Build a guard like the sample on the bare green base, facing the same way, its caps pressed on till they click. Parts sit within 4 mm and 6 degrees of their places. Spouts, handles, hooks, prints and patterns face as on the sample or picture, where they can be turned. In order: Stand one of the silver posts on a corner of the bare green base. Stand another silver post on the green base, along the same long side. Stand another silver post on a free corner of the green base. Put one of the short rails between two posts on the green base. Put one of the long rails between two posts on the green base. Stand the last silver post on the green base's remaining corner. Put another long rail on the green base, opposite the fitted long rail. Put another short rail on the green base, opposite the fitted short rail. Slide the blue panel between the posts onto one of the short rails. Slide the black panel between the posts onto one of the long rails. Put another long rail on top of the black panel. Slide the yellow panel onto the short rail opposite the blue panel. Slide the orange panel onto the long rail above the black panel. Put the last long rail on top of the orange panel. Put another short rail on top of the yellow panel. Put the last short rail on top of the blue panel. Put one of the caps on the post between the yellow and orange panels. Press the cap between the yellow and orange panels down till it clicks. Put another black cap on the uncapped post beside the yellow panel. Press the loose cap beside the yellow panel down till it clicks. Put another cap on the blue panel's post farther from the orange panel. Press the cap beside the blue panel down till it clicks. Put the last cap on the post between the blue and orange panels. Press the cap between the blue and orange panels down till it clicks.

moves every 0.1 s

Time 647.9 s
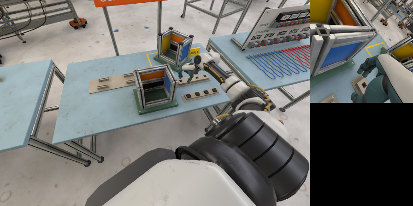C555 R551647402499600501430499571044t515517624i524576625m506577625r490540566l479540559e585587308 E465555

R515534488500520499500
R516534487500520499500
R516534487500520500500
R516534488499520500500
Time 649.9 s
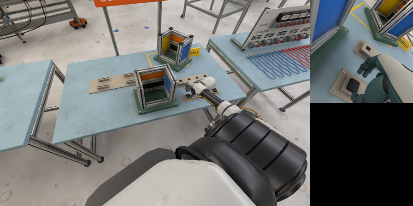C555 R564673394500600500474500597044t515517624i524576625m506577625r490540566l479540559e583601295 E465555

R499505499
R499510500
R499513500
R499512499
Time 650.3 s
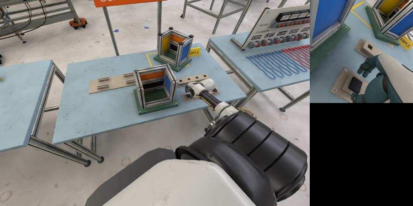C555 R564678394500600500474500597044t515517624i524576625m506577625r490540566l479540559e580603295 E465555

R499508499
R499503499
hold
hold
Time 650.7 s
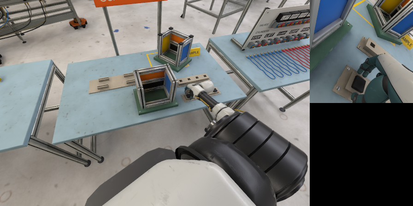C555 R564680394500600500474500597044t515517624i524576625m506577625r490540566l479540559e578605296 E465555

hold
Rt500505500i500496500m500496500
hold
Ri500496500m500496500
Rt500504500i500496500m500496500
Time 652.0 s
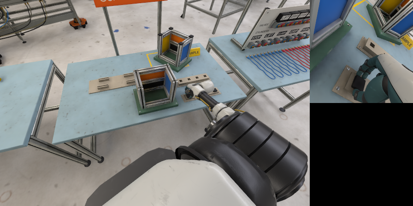C555 R564680394500600500474500597030t515525624i524569625m506572625r490540565l479540558e578605296 E465555

Rr500500497l501500498
R499499499500500500500r500500497l501501498
Rr500500497l500500498
Rr500500497l500500498
Rr500500497l500500498
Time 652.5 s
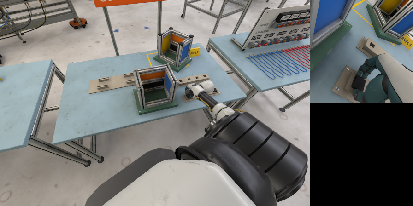C555 R564680395500600500475500597030t515525624i524569625m506572625r490540560l479540554e578605296 E465555

hold
R500496499r500501498l500501498
R500491499
R499483499
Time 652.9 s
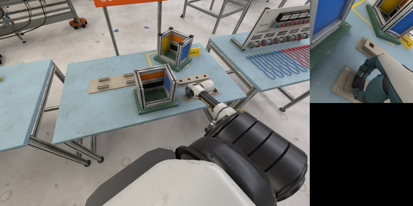C555 R564679394500600500475500597027t515527623i524569625m506570625r491541558l479541552e579604295 E465555

R498474500i499493499r499501499l500501499
R494464501
R487456503r499501499
R479452506r500501499
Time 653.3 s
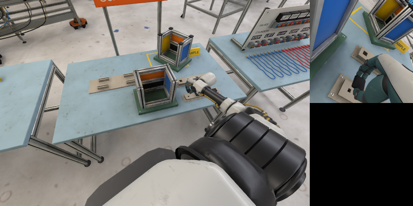C555 R560664395500600500475500597027t515527623i524569625m506570625r490542557l478542551e586597296 E465555

R473451508
R470450510
R469450510
R469449510
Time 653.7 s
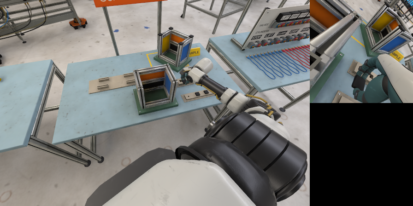C555 R549645399500600500475500597027t515527623i524569625m506570625r490542556l478542551e587592301 E465555

R469450509
R469451509
R467453509
R461457508
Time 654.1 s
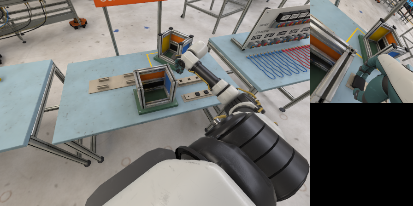C555 R536626404500600500475500597027t515527623i524569625m506570625r490542556l478542551e580593308 E465555

R455466505
R448476502
R445486500
R442492498
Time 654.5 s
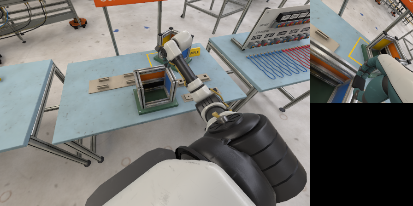C555 R516617405500600500475500597027t515527623i524569625m506570625r490542556l478542551e556602315 E465555

R442494498
R442494497
R443494497
R443495497
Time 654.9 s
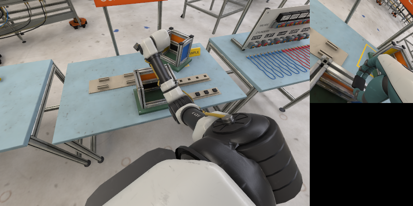C555 R493616404500600499474501597027t515527623i524569625m506570625r490542556l478542551e528606316 E465555

R445495497
R450495497
R458495498
R469499498
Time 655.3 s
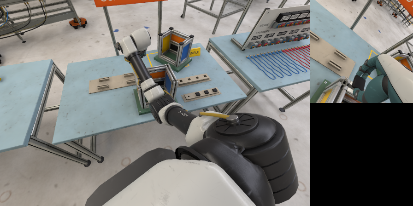C555 R474614404500600499474501597027t515527623i524569625m506570625r490542556l478542551e508602315 E465555

R482505498
R492510498
R497512499
R499509499
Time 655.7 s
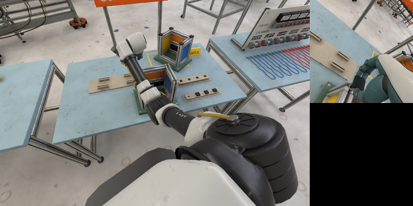C555 R470618404500600500475500597027t515527623i524569625m506570625r490542556l478542551e505601313 E465555

hold
R500499498
hold
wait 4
R501498498
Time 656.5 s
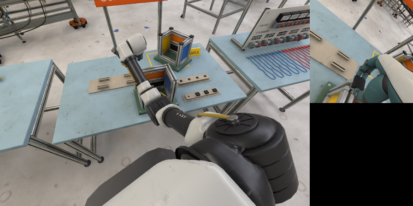C555 R470620404500600500475500597027t515527623i524569625m506570625r490542556l478542551e505602313 E465555

hold
hold
Ri499492498m500496499r500501499
hold
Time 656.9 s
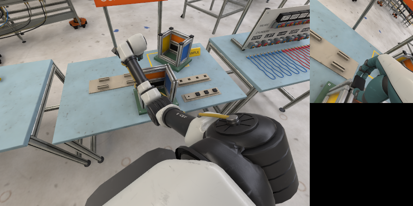C555 R471620404500600500475500597027t515527623i524569625m506570625r490543556l478542551e505602313 E465555

hold
R499500498502500500500
R499502497503501500500
R499504496504501500500
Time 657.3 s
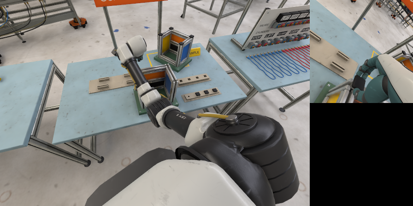C555 R470621404500600502475498597027t515527623i524569625m506570625r490543556l478542551e505603311 E465555

R499504496504501500500
R499506496504501500500
R499507497
R500506498
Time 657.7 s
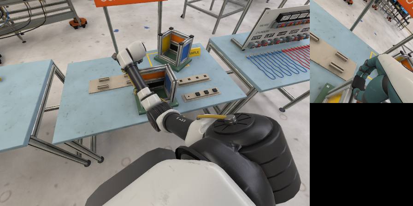C555 R470624403500600506476494597027t515527623i524569625m506570625r490543556l478542551e506606309 E465555

R500504499
R500501499
hold
hold
Rt501506499i500496499m500498500
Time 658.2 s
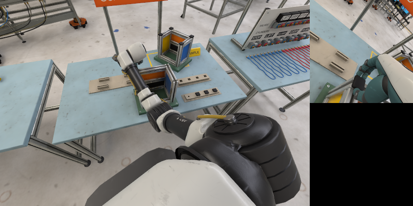C555 R470625403500600506476494597027t515527623i524569625m506570625r490543556l478542551e506606308 E465555

R499497498t501500500i500499500m500499500
Rt500498500i500502500m500502500
Rt500496500i500504500m500504500
Rt500494500i500506500m500506500r500499502l500499501
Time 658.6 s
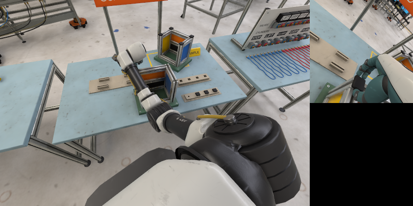C555 R470625403500600506476494597032t515525624i524571625m506572625r490543556l478542551e506606308 E465555

R500498499t500494500i500505500m500504500r500496503l500500503
Rr500498506l500499504
Rt500497501r500499504l501497504
Rr500500503l501498505
